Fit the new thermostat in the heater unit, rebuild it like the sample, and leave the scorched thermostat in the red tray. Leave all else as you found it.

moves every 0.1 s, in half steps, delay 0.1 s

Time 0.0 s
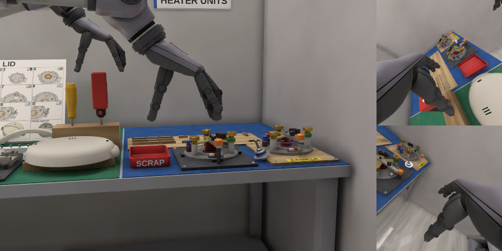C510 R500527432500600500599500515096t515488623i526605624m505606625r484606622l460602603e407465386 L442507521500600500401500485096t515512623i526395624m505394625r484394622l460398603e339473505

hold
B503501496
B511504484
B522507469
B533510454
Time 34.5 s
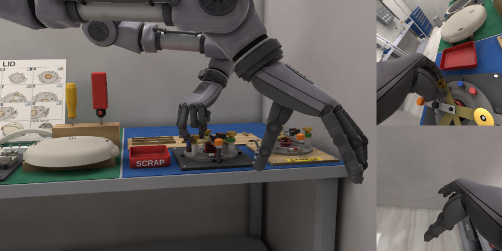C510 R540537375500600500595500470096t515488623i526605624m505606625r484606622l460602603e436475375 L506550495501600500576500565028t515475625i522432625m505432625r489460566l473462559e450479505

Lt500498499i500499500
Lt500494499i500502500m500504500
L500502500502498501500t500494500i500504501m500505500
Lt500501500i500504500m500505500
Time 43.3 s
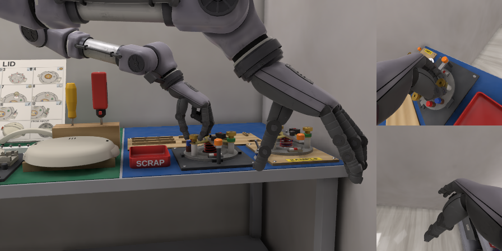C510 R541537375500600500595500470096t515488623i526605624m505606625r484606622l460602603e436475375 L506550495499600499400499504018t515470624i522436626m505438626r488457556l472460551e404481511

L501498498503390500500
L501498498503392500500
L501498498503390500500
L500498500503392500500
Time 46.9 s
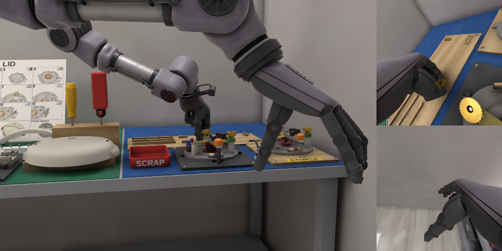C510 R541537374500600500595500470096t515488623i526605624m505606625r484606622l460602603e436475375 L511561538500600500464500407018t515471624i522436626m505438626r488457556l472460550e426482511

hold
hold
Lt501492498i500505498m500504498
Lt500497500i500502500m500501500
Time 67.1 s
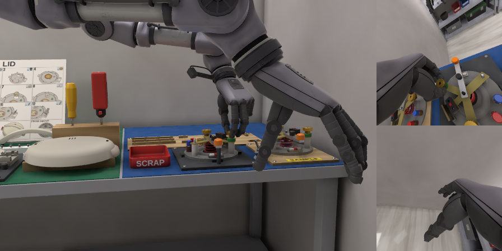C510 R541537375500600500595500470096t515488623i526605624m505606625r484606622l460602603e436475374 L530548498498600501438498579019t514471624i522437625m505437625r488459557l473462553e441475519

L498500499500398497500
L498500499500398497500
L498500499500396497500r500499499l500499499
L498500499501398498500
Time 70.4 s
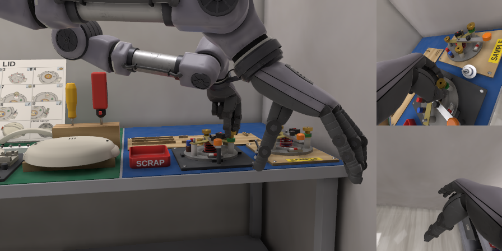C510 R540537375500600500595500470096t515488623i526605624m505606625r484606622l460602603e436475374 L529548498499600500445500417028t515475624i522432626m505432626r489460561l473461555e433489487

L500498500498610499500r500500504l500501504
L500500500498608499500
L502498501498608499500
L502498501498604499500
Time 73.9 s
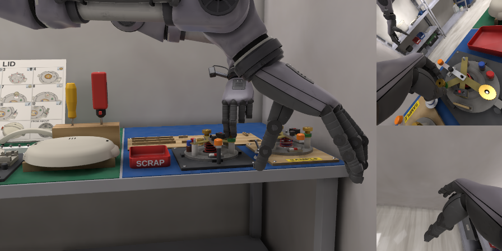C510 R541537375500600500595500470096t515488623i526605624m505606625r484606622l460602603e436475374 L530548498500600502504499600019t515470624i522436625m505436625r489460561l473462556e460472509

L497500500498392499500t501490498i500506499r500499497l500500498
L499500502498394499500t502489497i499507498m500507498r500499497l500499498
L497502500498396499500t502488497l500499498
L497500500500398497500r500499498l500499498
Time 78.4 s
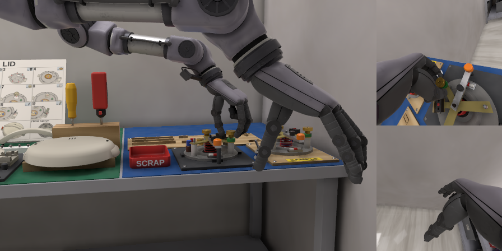C510 R540537375500600500595500470096t515488623i526605624m505606625r484606622l460602603e436475375 L529549499499600502422498562028t515475624i522431626m505432625r489460566l473462559e434477518

L503496500497606500500
L503496500497608500500
L504496501497610500500
L503496500499610502500
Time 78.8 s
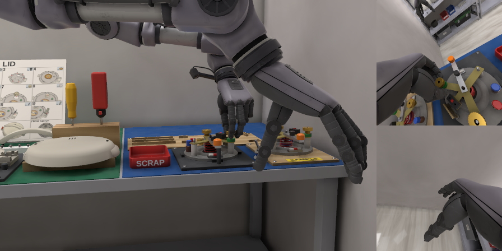C510 R540537375500600500595500470096t515488623i526605624m505606625r484606622l460602603e436475375 L529549499500600501490499599028t515475624i522431625m505432625r489460566l473462559e455473513

L501496498499610502500
L500496497499582502500
L501496496500538503500
hold
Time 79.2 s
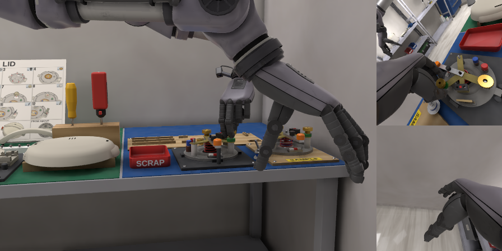C510 R541537375500600500595500470096t515488623i526605624m505606625r484606622l460602603e436475375 L529548498501600500545500589028t515475624i522431625m505432625r489460566l473462559e474467499

hold
L500498500500500500500
hold
Lt500498500i500503500m500502500
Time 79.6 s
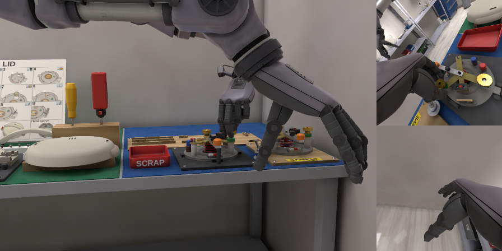C510 R540537375500600500595500470096t515488623i526605624m505606625r484606622l460602603e436475375 L529548498500600500545500589028t515475624i522431625m505432625r489460566l473462559e474467499

Lt500495500i499506500m500505500
Lm500505500
L500500500500498500500t500496500i499506500m500505500
Lt500498499i500502499m500501499
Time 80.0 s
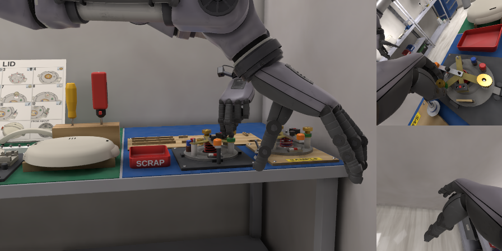C510 R541537375500600500595500470096t515488623i526605624m505606625r484606622l460602603e436475375 L529548498500600500545500589021t515472625i522436626m505436626r489460566l473462559e474467499

L502500501500498500500t501493498i500504498m500503498r500500498l500500499
L502500501500496500500t501488497i500506498m500505498r500500497l500500497
L502500501500488500500t501488497m500506498r500500497
L502500501500474500500t501488497i499507498r500500497l500500498
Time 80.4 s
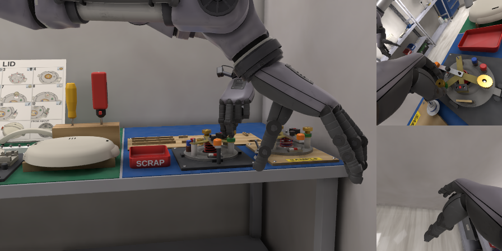C510 R540537375500600500595500470096t515488623i526605624m505606625r484606622l460602603e436475375 L529548498500600500541500591019t515470624i522436625m505436625r489460563l473462557e473467500

L502500501501440498500m500507498r500500497l500500498
L500500500501408498500r500500497l500500498
L497500500498394499500r500500497l500500498
L499500502498392499500
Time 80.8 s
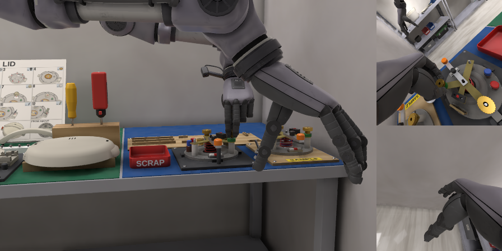C510 R540537375500600500595500470096t515488623i526605624m505606625r484606622l460602603e436475374 L529548498499600501483499598019t515470624i522437625m505436625r489460559l473462554e453473514

L499500502498392499500r500499497l500499498
L499502502498396499500
L498500499500398497500
L498500499500400497500r500499499l500499499
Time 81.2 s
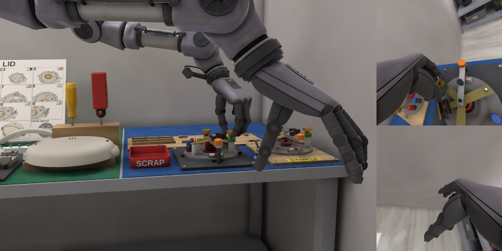C510 R541537374500600500595500470096t515488623i526605624m505606625r484606622l460602603e436475374 L529548498499600500418499558019t514470624i522437625m505436626r488459557l473461552e434477518

L499500502500400497500
L499500502501396498500
L499500502503394500500t502489497m500507497r500499500l500499499
L499500502503392500500
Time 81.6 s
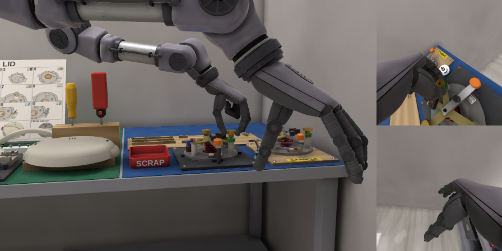C510 R541537374500600500595500470096t515488623i526605624m505606625r484606622l460602603e436475375 L529548498499600498401499486019t515470624i522436625m505436626r488458556l472460551e426485504

L499500502503390500500
L499500502504392501500
L499500502503392502500
L499500502502392501500
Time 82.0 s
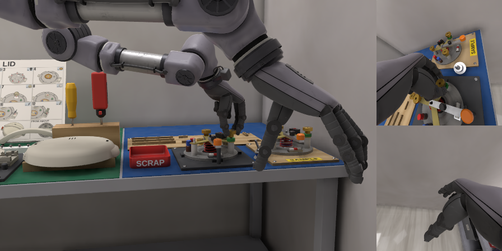C510 R541537374500600500595500470096t515488623i526605624m505606625r484606622l460602603e436475375 L530548498500600499443499418019t516470624i522436625m505436625r488457556l472460551e434489486

L497500500502390501500
L497500500502390501500
L497500500502394501500
L497500500500392503500
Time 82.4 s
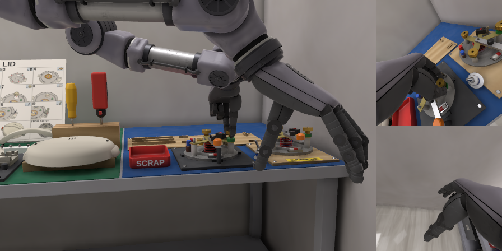C510 R541537375500600500595500470096t515488623i526605624m505606625r484606622l460602603e436475375 L530548498501600499520499402019t516470624i522436625m505437625r488457556l472460551e454484476

L497500500500392503500
L497500500500394503500
L497498500499426502500t499488496m500505498
L497498500500468500500
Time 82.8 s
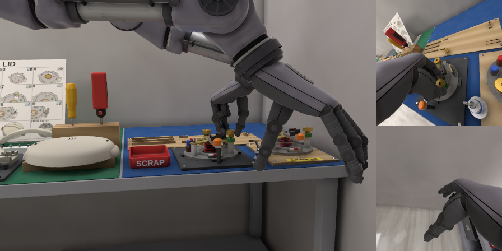C510 R541537375500600500595500470096t515488623i526605624m505606625r484606622l460602603e436475375 L530548498500600500580499440019t515471624i522437625m505437625r488457556l472460551e474471474

hold
hold
L497500500499504502500t501488497i500505499m500504498
L497500500500506500500t501495499i500502499m500502499
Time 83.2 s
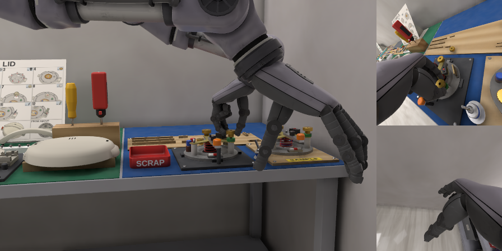C510 R541537375500600500595500470096t515488623i526605624m505606625r484606622l460602603e436475375 L530548498500600500582500443019t515471624i522437625m505437625r488457556l472460551e475471474

L497500500500514500500t500501500i500500499m500499500
L497500500500528500500i500499500
L500502500500562500500m500499500
L500502500500592500500t499500499i500499500m500498500
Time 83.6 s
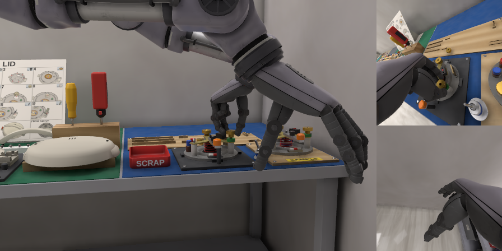C510 R541537375500600500595500470096t515488623i526605624m505606625r484606622l460602603e436475375 L530548498500600499566499425022t515474624i522436625m505436625r488457556l472460551e469476474

L497502500500608500500t500501500i500498500m500498500
L497500500501610498500t500502500i500498500m500498500
L500500500501610498500
L500500500501612498500m500499500
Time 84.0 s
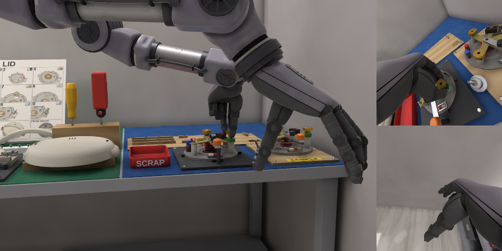C510 R540537375500600500595500470096t515488623i526605624m505606625r484606622l460602603e436475374 L529548498499600499492499400026t515475624i522434625m505434625r488457556l472460551e447487478

L500498503501610498500t500499500i500498500m500498500r500502504l500502504
L499498502501610498500r500501505l500501504
L500498500500610497500r500501505l500501505
L500498500500610497500i500499500r500501505l500501505
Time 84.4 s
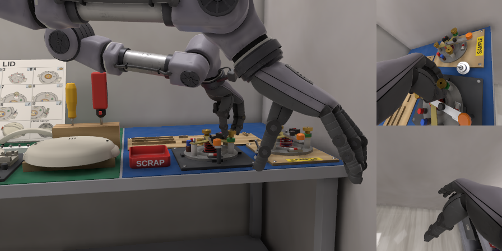C510 R540537375500600500595500470096t515488623i526605624m505606625r484606622l460602603e436475374 L529548498499600500422499438027t515474624i522432625m505432625r488458561l473461555e430489492

L500496500500608497500r500501505
L500496500500610497500r500501504
L502496501498604499500l500500501
L502496501498604499500
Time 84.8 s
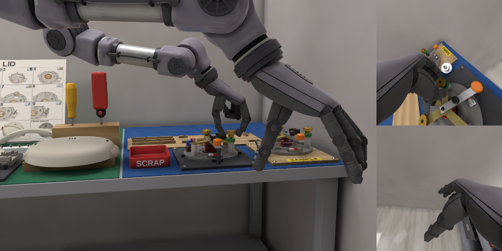C510 R540537375500600500595500470096t515488623i526605624m505606625r484606622l460602603e436475374 L529548498499600501401499512028t515474624i522431625m505432625r489460566l473462559e427483510

L502498501498600499500
L500498500498598499500
L501498498498604499500
L503496500498606499500
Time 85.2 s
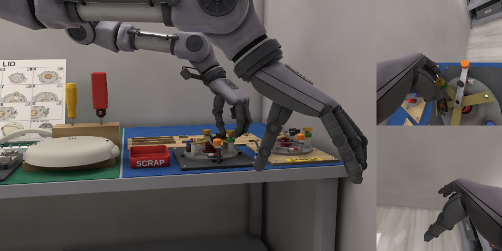C510 R540537375500600500595500470096t515488623i526605624m505606625r484606622l460602603e436475375 L529548499499600501435499576028t515474624i522431625m505432625r489460566l473462559e438476519

L503496500498610499500
L502496501500610500500
L503498500499610502500
L503498500499608502500
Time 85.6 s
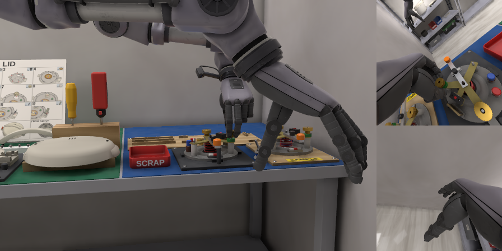C510 R540537375500600500595500470096t515488623i526605624m505606625r484606622l460602603e436475375 L529548499500600500510499599028t515474624i522431625m505432625r489460566l473462559e462471508

L500496497499580502500
L498496496502540501500
hold
L499502502502502501500
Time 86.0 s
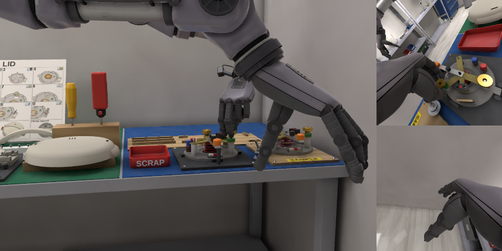C510 R540537375500600500595500470096t515488623i526605624m505606625r484606622l460602603e436475375 L529548498500600500545500589028t515474624i522431625m505432625r489460566l473462559e473467499

hold
hold
Lt500501500
Lt500497500i500503500m500503500
Lt500496500i500504500m500504500
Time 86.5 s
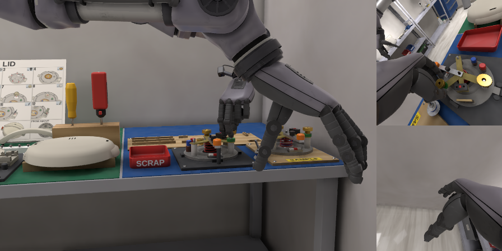C510 R540537375500600500595500470096t515488623i526605624m505606625r484606622l460602603e436475375 L529548498500600500545500589028t515475624i522432625m505432625r489460566l473462559e474466499

L500500500500498500500i500504500m500504500
Lt500497500i500504500m500502500
L500500500500498500500t500501500i500504500m500499500
L500500500500496500500t501497499i500501499m500502499
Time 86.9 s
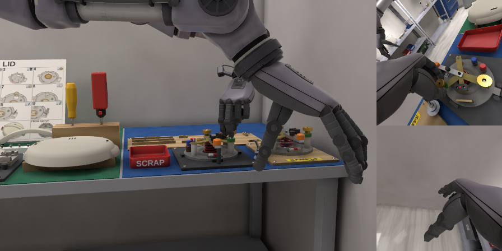C510 R541537375500600500595500470096t515488623i526605624m505606625r484606622l460602603e436475375 L529548498500600500544500590021t515472624i522436625m505435625r489460566l473462559e474467499

L500500500500490500500t501492498i500502499m500504499r500500498l500500498
L502500501500476500500t501493498r500500497
L502500501501442498500t501493498i500503499r500500497l500500497
L500500503501410498500t501493499i500504499r500500497
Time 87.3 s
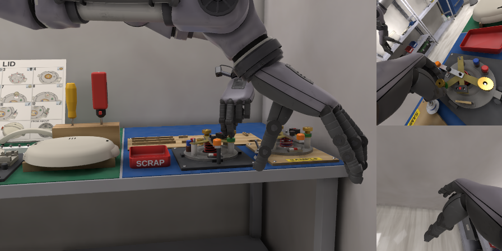C510 R541537374500600500595500470096t515488623i526605624m505606625r484606622l460602603e436475374 L530548498500600501530500595020t515470624i522435625m505435625r489460564l473462557e466470505

L499500502498396499500i500505499m500504499r500500497l500500498
L498500499497392498500t501492498i500506499m500505498r500500497l500500498
L498500499500394497500t501490497r500500497l500500498
L497500500500396497500m500505498r500499497l500499498
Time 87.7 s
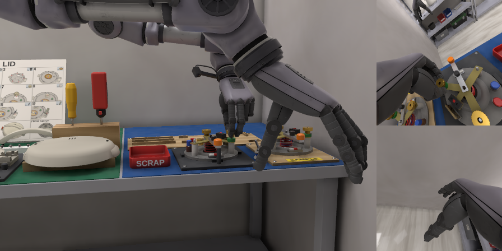C510 R541537375500600500595500470096t515488623i526605624m505606625r484606622l460602603e436475374 L529548499499600501455499589019t514470624i522436625m505436625r489460560l473462555e443475519

L500500500500398497500t502490497r500499497l500499498
L500498500500400497500m500506498l500499498
L500498500500402497500i499507498r500499499l500499498
L500500500501398498500
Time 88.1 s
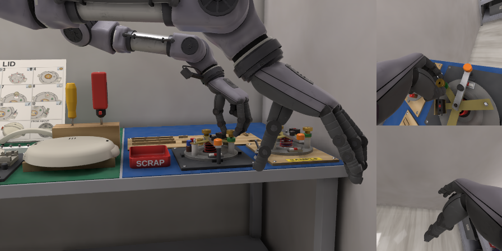C510 R541537374500600500595500470096t515488623i526605624m505606625r484606622l460602603e436475374 L529548498499600500406499535019t515469624i522435626m505435625r488459557l473461552e428481513

L500500500501394498500
L500498500503390500500r500499499l500499499
L500498503503392500500
L500498503503392500500
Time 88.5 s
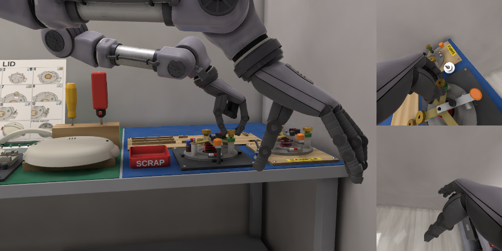C510 R541537374500600500595500470096t515488623i526605624m505606625r484606622l460602603e436475375 L529548498499600498409499458019t515469624i522435625m505435625r488458556l472460551e427488495

L499500502504392501500
L500500500503392502500
L500500500502392501500
L499498502502394501500
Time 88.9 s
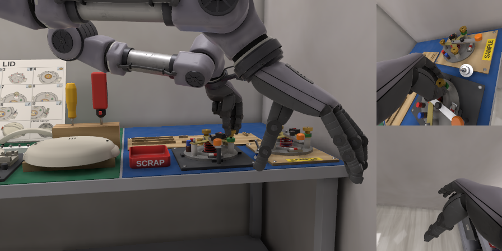C510 R541537374500600500595500470096t515488623i526605624m505606625r484606622l460602603e436475375 L530548498500600499469499405019t516470624i522435625m505436625r488457556l472460550e443488480

L499498502502394501500
L499500502502392501500
L499500502500392500500
L497498500499394502500
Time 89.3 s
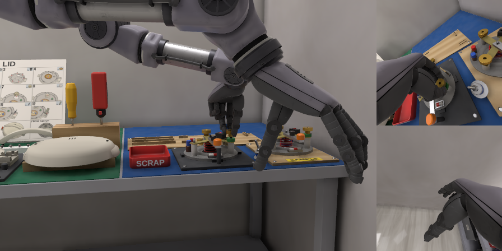C510 R541537375500600500595500470096t515488623i526605624m505606625r484606622l460602603e436475375 L530548498501600500547500412019t516470624i522436625m505437625r488457556l472460550e465478474

L497496500499420502500
L497496500500464503500t499489497i500506498m500504498
hold
L500498500500500500500
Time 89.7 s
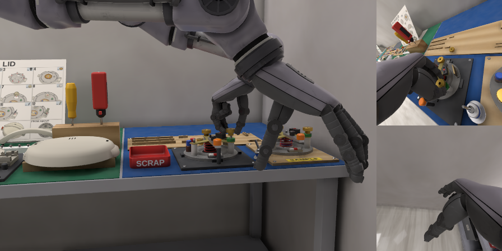C510 R541537375500600500595500470096t515488623i526605624m505606625r484606622l460602603e436475375 L529547498500600500582500443019t515471624i522436625m505437625r488457556l472460550e475471474

hold
L497498500
hold
hold
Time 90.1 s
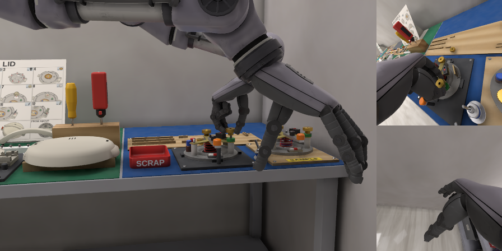C510 R541537375500600500595500470096t515488623i526605624m505606625r484606622l460602603e436475375 L529546498500600500582500443019t514471624i522437625m505437625r488457556l472460550e474472474

L499496502
L499482502
L501468506500506500500
L506470532500528500500
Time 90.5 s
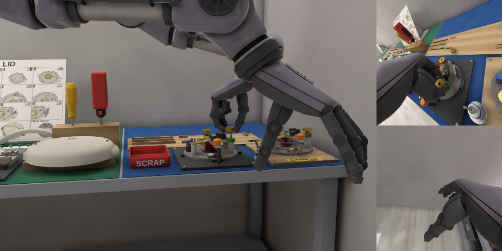C510 R540537375500600500595500470096t515488623i526605624m505606625r484606622l460602603e436475375 L529544498500600500581500442019t514470624i522436625m505436625r488457556l472460550e472473475

L509478562500552500500
L510490587500574500500t503489498
L513498600500586500500
L513500602500590500500
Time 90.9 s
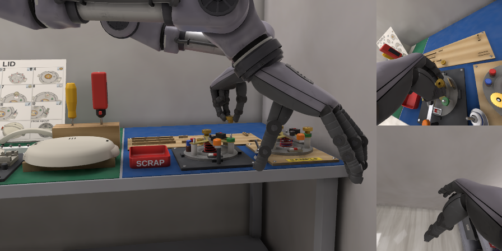C510 R541537375500600500595500470096t515488623i526605624m505606625r484606622l460602603e436475375 L531540513500600499549499413019t514470624i522436625m505436625r488457556l472460550e462479487

L514502605501592498500
L514510605501592498500
L514524595501584498500
L509552564500558497500
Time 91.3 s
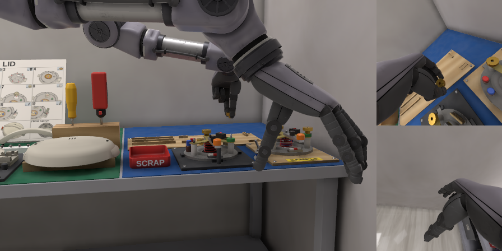C510 R540537375500600500595500470096t515488623i526605624m505606625r484606622l460602603e436475374 L534542535499600500484500401019t515470624i522436625m505436625r488457556l472460550e448480506

L504580531500530497500
L501580508
L502566501
L501544498
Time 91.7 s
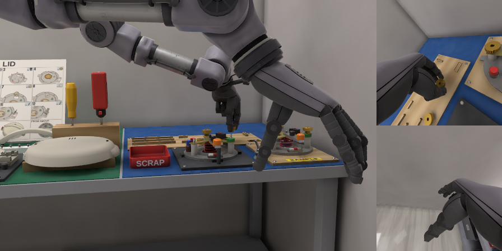C510 R540537374500600500595500470096t515488623i526605624m505606625r484606622l460602603e436475375 L535556542500600500464500407019t515470624i522436625m505436625r488457556l472459550e451480503

L500526497t500489497
L498512499500500500500
L500504500
hold
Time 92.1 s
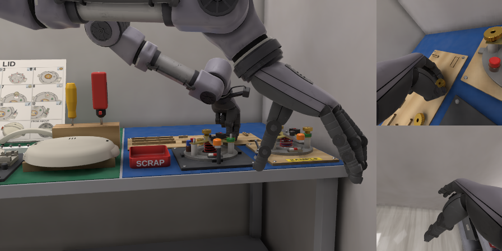C510 R540537375500600500595500470096t515488623i526605624m505606625r484606622l460602603e436475375 L535561542500600500464500407019t514470624i522436625m505436625r488457556l472459550e453480501

hold
Lt501492498i500504499m500504499
Lt500497500i500501500m500501500
L500500500t500501500i500499500m500499500
